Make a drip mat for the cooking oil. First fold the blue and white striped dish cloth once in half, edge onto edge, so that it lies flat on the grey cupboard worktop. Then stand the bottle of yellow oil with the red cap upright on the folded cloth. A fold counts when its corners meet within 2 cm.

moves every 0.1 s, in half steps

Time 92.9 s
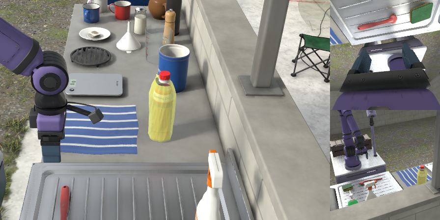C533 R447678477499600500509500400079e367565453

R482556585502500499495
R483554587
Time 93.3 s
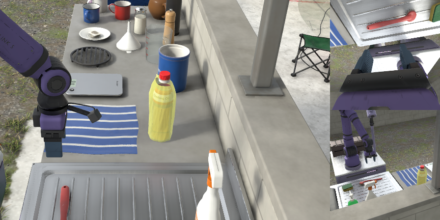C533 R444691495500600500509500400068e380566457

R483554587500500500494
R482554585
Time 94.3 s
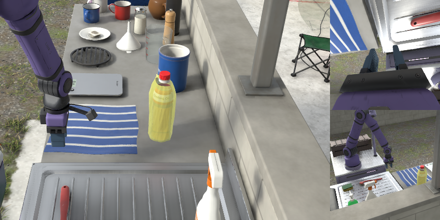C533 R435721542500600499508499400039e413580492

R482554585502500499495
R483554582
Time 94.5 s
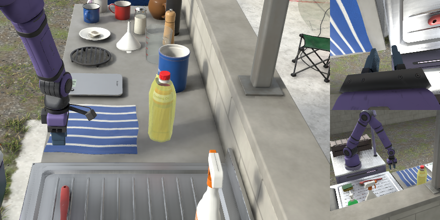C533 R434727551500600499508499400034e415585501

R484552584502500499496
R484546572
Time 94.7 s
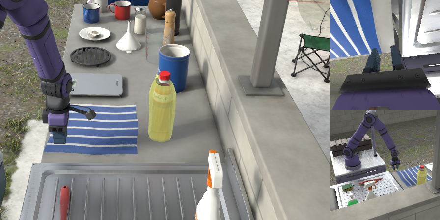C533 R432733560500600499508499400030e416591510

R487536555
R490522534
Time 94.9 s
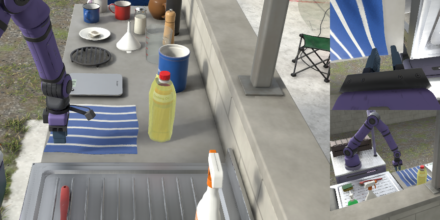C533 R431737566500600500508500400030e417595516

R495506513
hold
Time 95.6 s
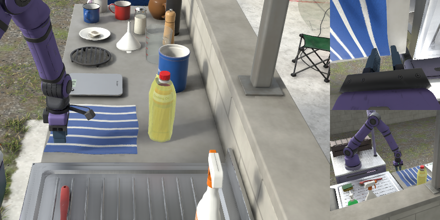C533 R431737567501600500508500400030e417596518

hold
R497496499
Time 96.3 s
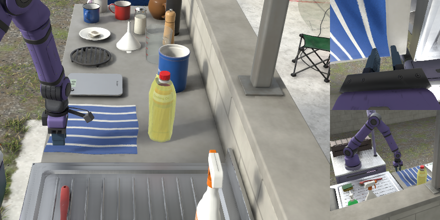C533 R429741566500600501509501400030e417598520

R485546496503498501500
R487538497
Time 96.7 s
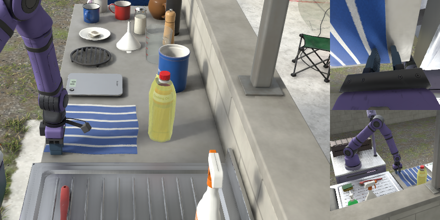C533 R427749566500600502509502400029e418604526

R499512498
R499514498
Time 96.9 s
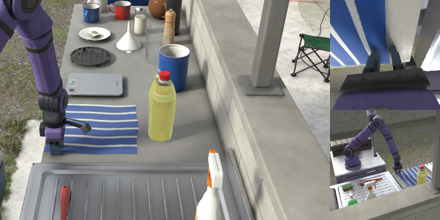C533 R427749566500600502509502400029e418604525

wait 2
R499510503499500498493
R498506505499500498484
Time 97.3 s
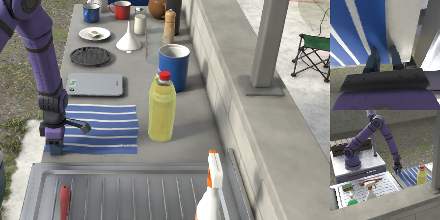C533 R427749566500600502509502400026e418604526

R497506508
R496506506498500501493
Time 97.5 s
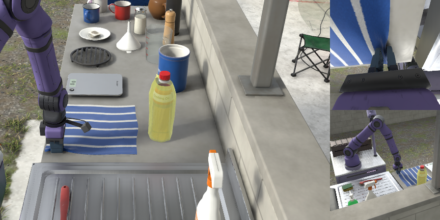C533 R427749567500600502509502400013e417604526

R497506508498500501493
R496506506
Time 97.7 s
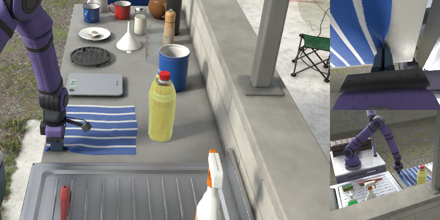C533 R427749568500600502509502400004e418604526

R496504506
R497502504
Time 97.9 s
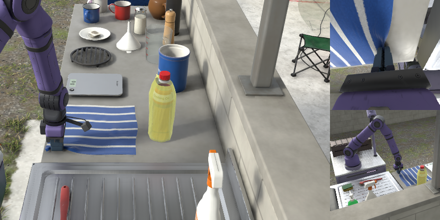C533 R427749568500600501509501400004e417604527

hold
hold
R496476511
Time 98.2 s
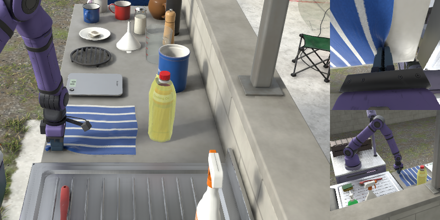C533 R427749569500600501509501400004e417604527

R496448524497500499500
R495428540497500499495e487468473
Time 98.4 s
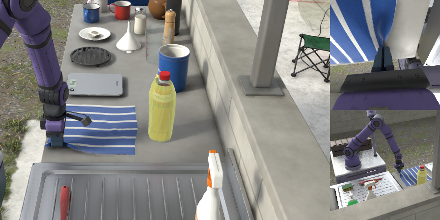C533 R427744571500600501509501400003e416602525

R494422552
R493424559
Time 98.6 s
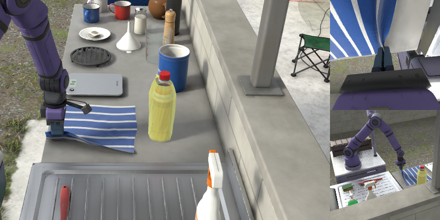C533 R427736577500600500509500400002e415598522

R491428567497500499500
R492436573493500499500
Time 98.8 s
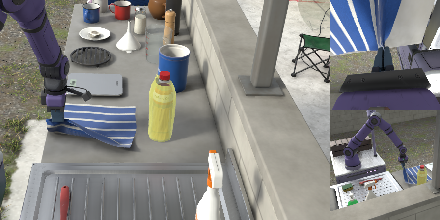C533 R426728584500600499509499400002e412597521

R490448579491502500500
R491466585488502499500
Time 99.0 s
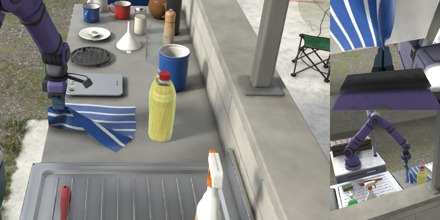C533 R425723593500600496509496400002e410598523

R491482589484500499500
R492504587481500498500
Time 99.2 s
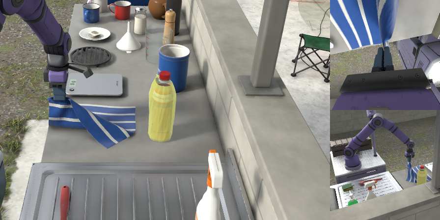C533 R424720603500599490509490401002e409603530

R492522582480502496500
R493528571483502497500
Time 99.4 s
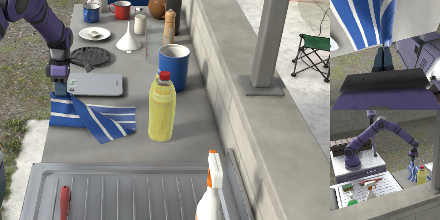C533 R423723612501598482508482402002e408612538

R493522553487500497500
R496512529493500499500
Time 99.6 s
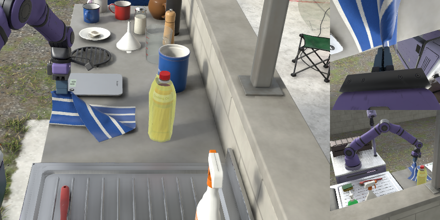C533 R423726618502597477507477403002e407619544

hold
hold
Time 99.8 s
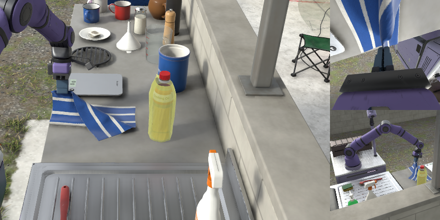C533 R423726619502597476507476403002e407621545

hold
hold
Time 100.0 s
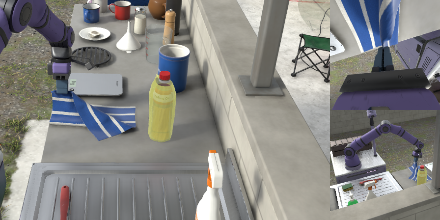C533 R423726619502597476507476403002e407621545

R495514516493500499500
R491534536486502498500
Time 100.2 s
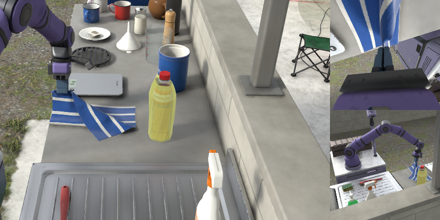C533 R422727621502597474507474404002e407623547

R489550550483502497500
R491554554481502498500
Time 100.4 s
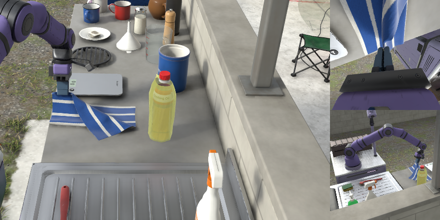C533 R422733626502595468506468406002e405633553

R491554545484502499500
R494550532488502499500
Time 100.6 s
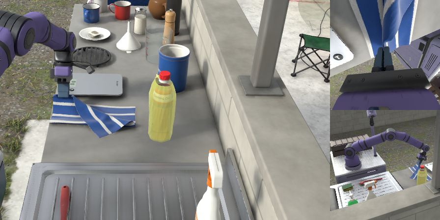C533 R421739632502592462505461408002e404646559

R495540522493500499500
R495536518496500500514
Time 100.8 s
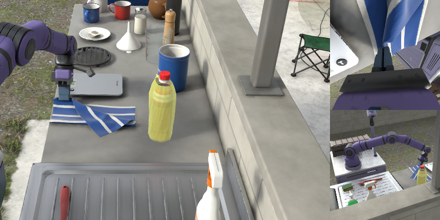C533 R421744635502591459505459409002e403655562

R495520509
hold
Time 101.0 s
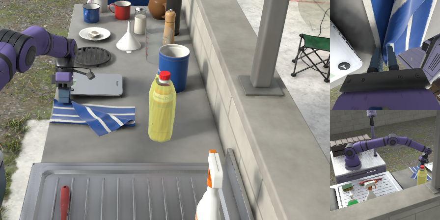C533 R420747636502591458505458410016e402660563

hold
hold
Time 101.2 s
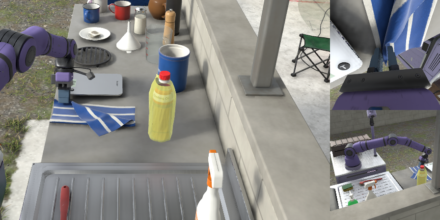C533 R420747636502591458505458409016e402660563

hold
R499480498511500499500
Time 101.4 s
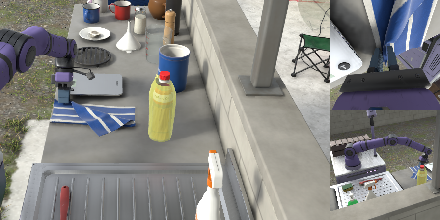C533 R420747636502591459505459409016e402660563

R498466496522500500491
R489476483530500501500
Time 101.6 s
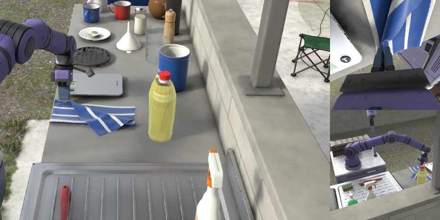C533 R420743636502595468505468405004e403651561

R480500470532500502500e519404462
R477516476532500502500
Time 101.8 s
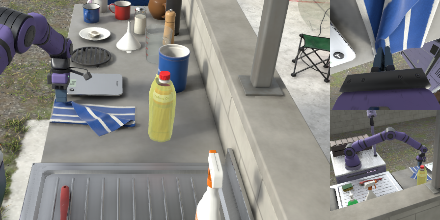C533 R418744632502598480505480402004e405641557

R474522493532500502500
R475516512528500502500
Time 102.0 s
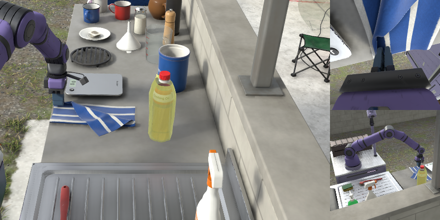C533 R415747632501600491505491401004e406636554

R482506522521500501500
R487500529513500500500
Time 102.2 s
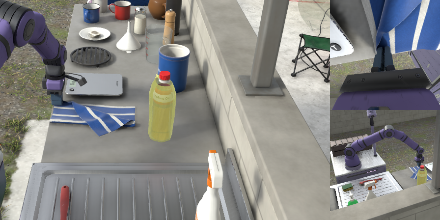C533 R414748635501600498505497400004e406635554

R491494527507500501505
R497472513
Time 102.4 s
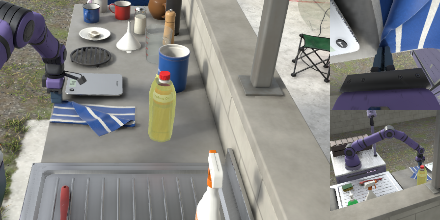C533 R413747638500600499505499400009e405636554

R504450496502500499510
R524438472
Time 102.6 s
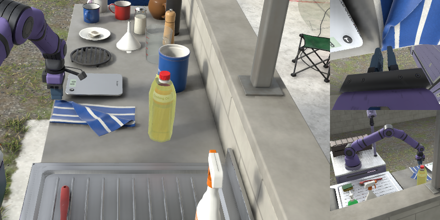C533 R414741637500600500505500400014e405633553

R545442451500500500503
R560464437
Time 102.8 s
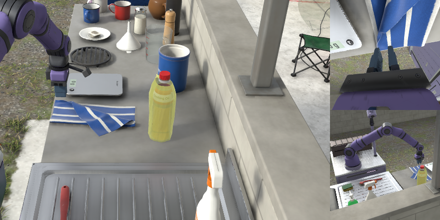C533 R420736631500600500505500400017e408626549

R565486428
R569496423
